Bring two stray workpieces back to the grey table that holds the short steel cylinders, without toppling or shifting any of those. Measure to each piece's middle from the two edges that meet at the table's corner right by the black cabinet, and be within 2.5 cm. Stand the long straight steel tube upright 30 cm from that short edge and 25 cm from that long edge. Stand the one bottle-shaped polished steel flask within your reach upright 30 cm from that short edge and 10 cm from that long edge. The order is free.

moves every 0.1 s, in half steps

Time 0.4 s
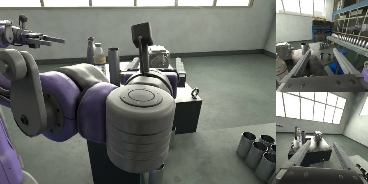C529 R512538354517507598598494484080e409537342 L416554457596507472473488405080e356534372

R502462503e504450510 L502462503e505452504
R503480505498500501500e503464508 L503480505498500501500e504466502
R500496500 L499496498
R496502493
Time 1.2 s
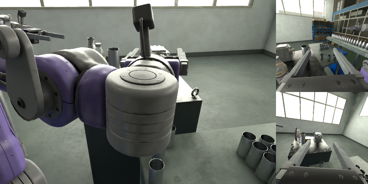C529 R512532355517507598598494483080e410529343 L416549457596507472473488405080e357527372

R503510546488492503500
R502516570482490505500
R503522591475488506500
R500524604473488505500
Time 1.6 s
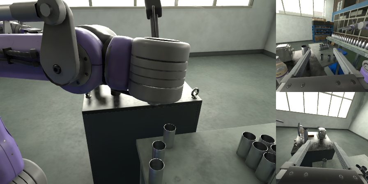C529 R513537372508523597600496493080e408529340 L416549457596507472473488405080e357527372

R496526606472488504500
R489526602471492502500
R483526601471494502500
R476524600471496502500
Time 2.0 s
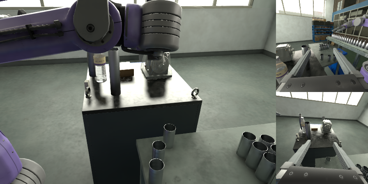C529 R510542394501543590600498500080e407529333 L416549457596507472473488405080e357527372

R473524600472496501500
R471526599472498501500
R468526599472500501500
R466526595472500501500
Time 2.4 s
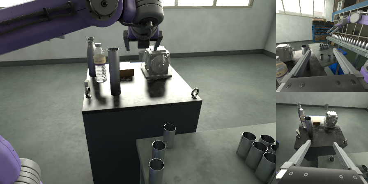C529 R503548415499561579600499502080e410528325 L416549457596507472473488405080e357527372

R463526595472500501500
R461526596474502500500
R458524595474502500500
R454522591474502500500
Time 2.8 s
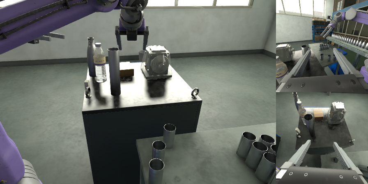C529 R495554436499576565600500502080e420526325 L416549457596507472473488404080e357527372

R450520589476504499500
R447520588477506501500
R445522585478506502500
R444526583478506502500
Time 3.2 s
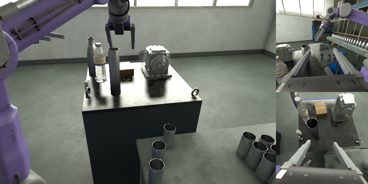C529 R483558454501586551600500498080e430527335 L416549457596507472473488404080e357527372

R448526578479504501500
R457526563486504500500
R471522544491504501500
R485512521496502500500
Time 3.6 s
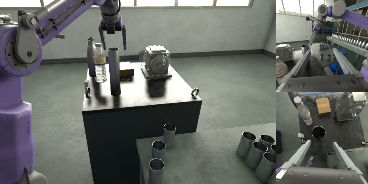C529 R475563466503591542600500495080e435530347 L416549457596507472473488405080e357527372

hold
R500500500
hold
R499502503
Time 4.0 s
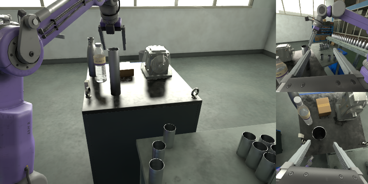C529 R475564467503591541600500495080e436530348 L416549457596507472473488405080e357527372

R496514512498500501500
R491530523496500500500
R488554536496500500500
R487570544496502500500
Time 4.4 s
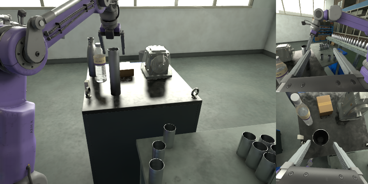C529 R473572473502592539600500494080e436531352 L416549457596507472473488405080e357527372

R491568539496502500500
R497556528498500501488
R499542517
R500528512500500500500
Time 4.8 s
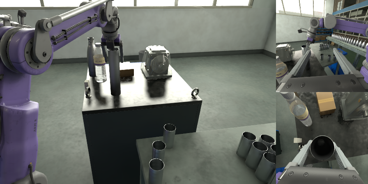C529 R472583478502593538600500494068e437533356 L416549457596507472473488405080e357527372

R500514507
hold
hold
R501500497500500500472
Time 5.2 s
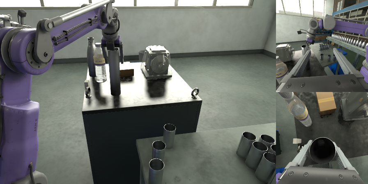C529 R472585479502593538600500494061e437533357 L416549457596507472473488405080e357527372

hold
R500500500
hold
R500496500
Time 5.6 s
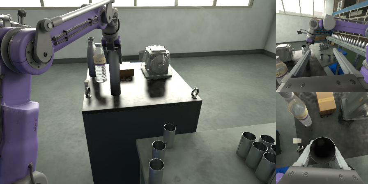C529 R472585479502593537600500494054e437533357 L416549457596507472473488405080e357527372

R505480497
R512462493
R519456485
R523462483
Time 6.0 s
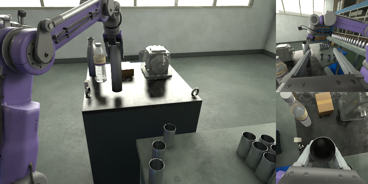C529 R474578477502593537600500494054e438533357 L416549457596507472473488405080e357527372

R516478488
R507492496
hold
hold
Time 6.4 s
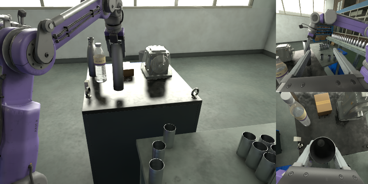C529 R477575476502593537600500494054e438533357 L416549457596507472473488405080e357527372

R518498487500504500500
R540498470500508500500
R565498454500512500500
R581498441500516500500
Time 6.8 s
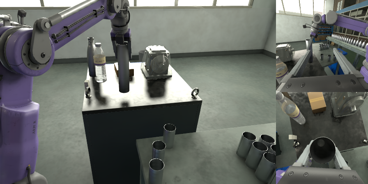C529 R487575468505593537599500487054e439532354 L416549457596507472473488405080e357527372

R590498433500518500500
R592500432499518498500
R591502431499518498500
R591504431500518500500
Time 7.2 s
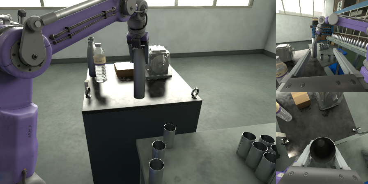C529 R506576454510593536597500474054e440531348 L416549457596507472473488405080e357527372

R590508429500518500500
R590510429499518498500
R587514428499518498500
R585518429500518500500
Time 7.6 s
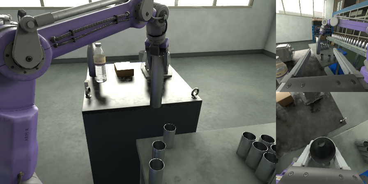C529 R526578438515593535592500461054e442530345 L416549457596507472473488405080e357527372

R585522429500518500500
R587524428497518499500
R584526428497518499500
R583530429500516500500
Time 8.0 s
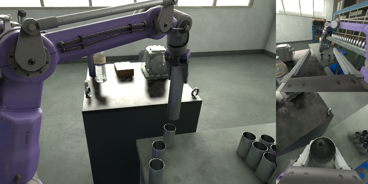C529 R544584423519593532586500450054e446531344 L416549457596507472473488405080e357527372

R583532429500516500500
R582532427499518498500
R582534427499516498500
R579534426500516500500
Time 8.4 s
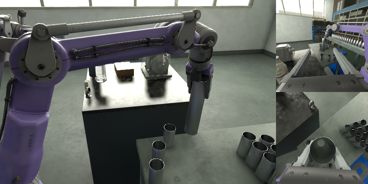C529 R562591407523593530580500440054e452533344 L416549457596507472473488405080e357527372

R578536425500516500500
R575538424500516500500
R573542425499514498500
R571546429499514498500
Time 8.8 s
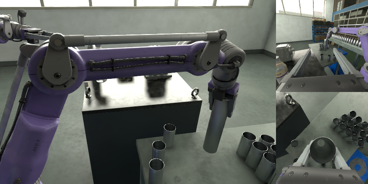C529 R578600391526593527573500431054e461536343 L416549457596507472473488405080e357527372

R562562437500512500500
R548576448498510501500
R530576469
R513566487500504500500
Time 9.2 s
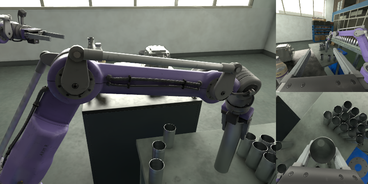C529 R587616382527593525568500427054e469541342 L416549457596507472473488405080e357527372

R502550496
R499534498
R498518501
hold
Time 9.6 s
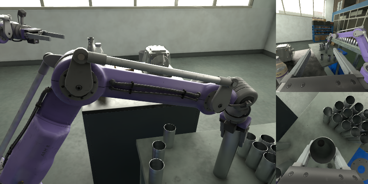C529 R587622381528593525568500426054e471542342 L416549457596507472473488405080e357527372

hold
hold
R500502500500500500526 L503504517501494502500
L507508538503486505500
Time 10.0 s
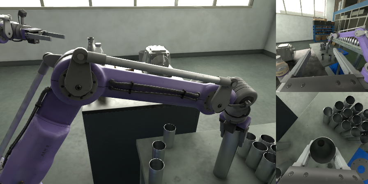C529 R587622381528593525568500426056e471542342 L416550459596508475476488404080e357527372

L511514559504478507500
L515518576504472510500
L512520587505470511500
L509520589506468513500
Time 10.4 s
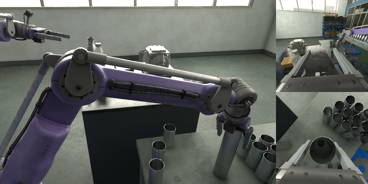C529 R587622381528593525568500426080e471542342 L419554476599515495496490401080e357526376

L507520590505466511500
R499498498 L507520590503466512500
R495484496 L506520591503466512500
R490468492 L504522592503466512500
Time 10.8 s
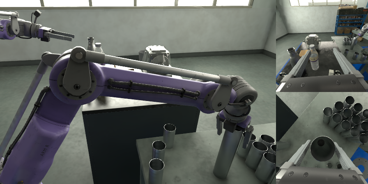C529 R586620381528593525568500426080e470541342 L420558495595524519521494402080e357527380

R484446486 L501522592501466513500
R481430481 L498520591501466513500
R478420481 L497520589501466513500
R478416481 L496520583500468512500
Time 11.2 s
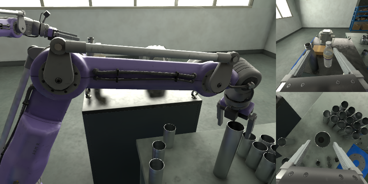C529 R582605377528593525568500426080e464537340 L420562514586532541544497410080e357527386

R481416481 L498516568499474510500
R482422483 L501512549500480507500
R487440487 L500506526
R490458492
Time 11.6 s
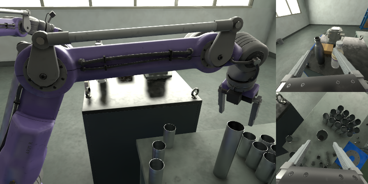C529 R579590374528593525568500426080e459535338 L420564523579536550553499415080e358528390

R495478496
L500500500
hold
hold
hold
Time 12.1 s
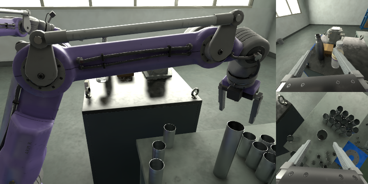C529 R578588374528593525568500426080e459534338 L420564523579536550554499416080e358528390

L516504514500498500500
L533508529498496501500
L552512545499496503500
L565514558499496503500
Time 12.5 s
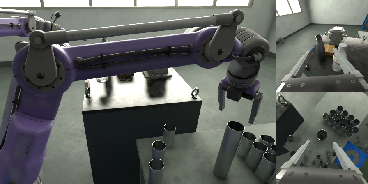C529 R578588373528593525568500426080e459534338 L427566529578537551555499417080e359529395

L574518564499494503500
L575520566
L576522563500494500500
L575524562500494500500
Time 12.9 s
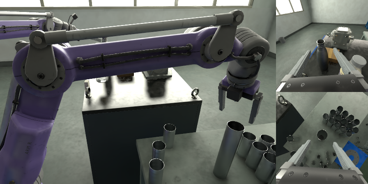C529 R578588374528593525568500426080e459534338 L443570543575538554558500419080e365534410

L565522551501496502500
L552520541501498502469
L534514528
L523510518
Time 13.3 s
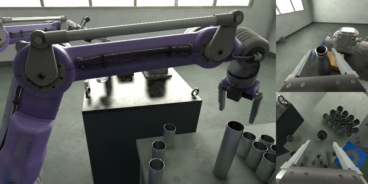C529 R578588374528593525568500426080e459534338 L454575552574538555560500420062e371541420

L511506510
hold
hold
L500500500500500500472
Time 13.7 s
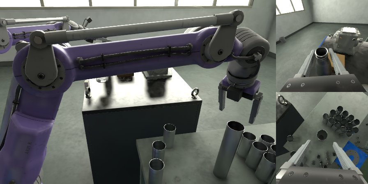C529 R578588374528593525568500426080e459534338 L456575553574538555560500420049e372542422

L500500500
hold
hold
L500496500
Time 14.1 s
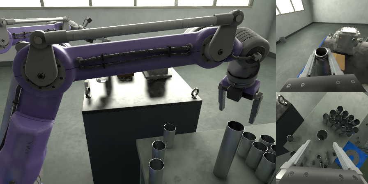C529 R578588374528593525568500426080e459534338 L456575553574538555560500420034e372542422

L499484498
L497468495
L490452488
L484444479
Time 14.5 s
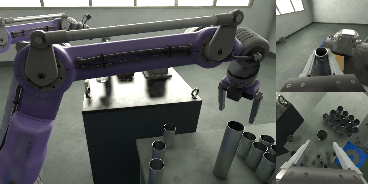C529 R578588374528593525568500426080e459534338 L455569552574539555560500420034e371541420

L483450477
L485466481
L491482489
hold
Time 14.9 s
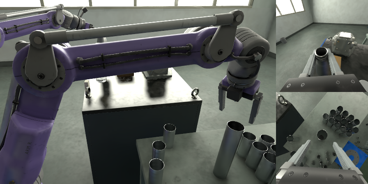C529 R578588374528593525568500426080e459534338 L452562548574538555560500420034e369538416

hold
hold
L516488485
L536478470500504500500
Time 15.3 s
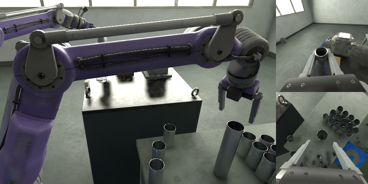C529 R578588374528593525568500426080e459534338 L453561547574538555560500420034e369538416

L558468454500506500500
R502500499 L576466440500508500500
L584470430500510500500
L586478427500510500500
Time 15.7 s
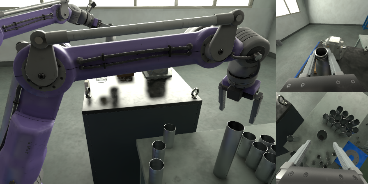C529 R579588374528593525568500426080e459534338 L470554533577539550554500416034e372536412

L585486425499510498500
L584492423499512498500
L583496421500512500500
L582500420500512500500
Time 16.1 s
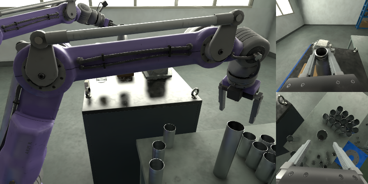C529 R579588374528593525568500426080e459535338 L489553517581538544547500412034e375535407

L582504420500512500500
L581508418500512500500
L578510417500510500500
L577510416500510500500
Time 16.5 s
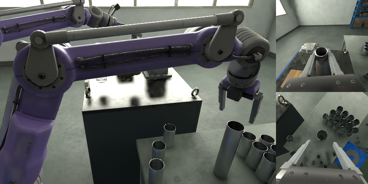C529 R579588374528593525568500426080e459534338 L506555499585538537540500408034e378535404

L576512414500512500500
L576514414500512500500
L575514417500512500500
L574514415500512500500
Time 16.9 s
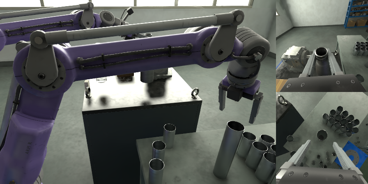C529 R579588374528593525568500426080e459534338 L522558481587538530532500405034e382536402

L573516413500512500500
L573516413500510500500
L571518415500510500500
L570520413498510501500
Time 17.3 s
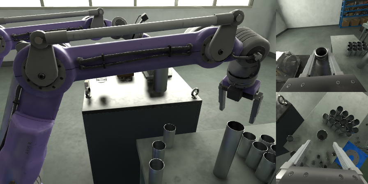C529 R579588374528593525568500426080e459534338 L536561465589538524526500403034e389538400

L570524413498510501500
L570528416500510500500
L570534420500510500500
L571540422500510500500
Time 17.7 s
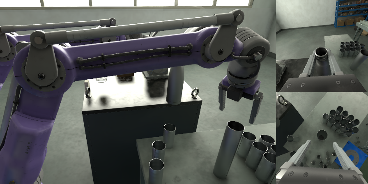C529 R579588374528593525568500426080e459534338 L554569444591538516518500402034e398543398

L573546428500508500500
L573552432500506500500
L572558438500506500500
L571564443500506500500
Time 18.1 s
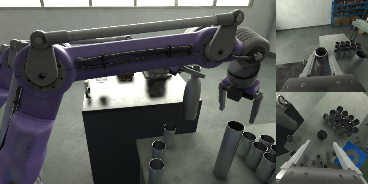C529 R579588374528593525568500426080e459534338 L570581430592538512513500401034e410552396

L567570448
L564576452500504500500
L555584460500504500500
L545590469
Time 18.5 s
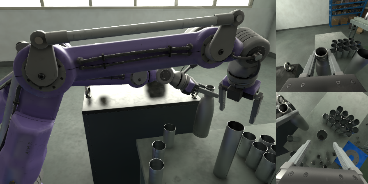C529 R579588374528593525568500426080e459534338 L583598421592538510510500401034e422566394

L526584481
L509570492
L501550497
L500534500
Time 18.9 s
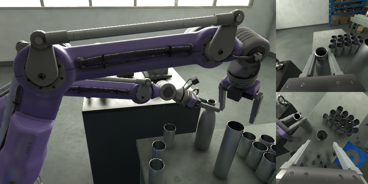C529 R579588374528593525568500426080e459535338 L585612419592538510510500401034e426573394

L500518500
hold
L498504501499502503500
hold
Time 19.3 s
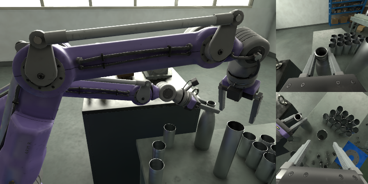C529 R578588373528593525568500426080e459534338 L585613419592538509510500400034e427573394

hold
L501504502500500500517
hold
hold
hold
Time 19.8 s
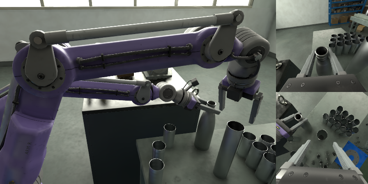C529 R578588373528593525568500426080e459535338 L585613419592539509510500400049e427574394

L500500500
hold
L497498499500500500529
L485492498
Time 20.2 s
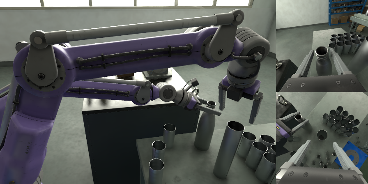C529 R578588374528593525568500426080e459535338 L585613419592538509510500400065e427574394

L467484497
L447472495
L434462492
L427452494
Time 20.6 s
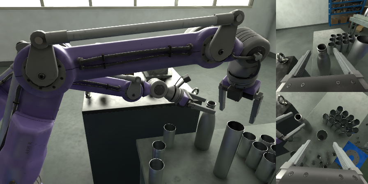C529 R579588374528593525568500426080e459535338 L575608418592538509510500400080e418560393

L429444493
L435440494
L442442494
L455452496
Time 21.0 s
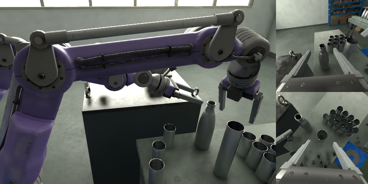C529 R578588374528593525568500426080e459534338 L560595416592538509510500400080e404546392

L472464497
L487480499
hold
R500500500
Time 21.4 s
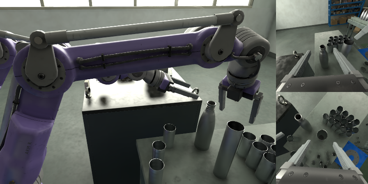C529 R579588374528593525568500426080e459534338 L556590416592539509510500400080e400542391

hold
hold
hold
hold
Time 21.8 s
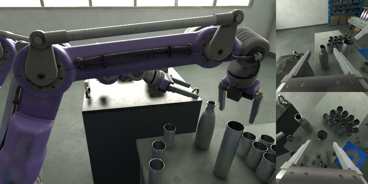C529 R578588373528593525568500426080e459534338 L557591416592538509510500400080e400543391

hold
hold
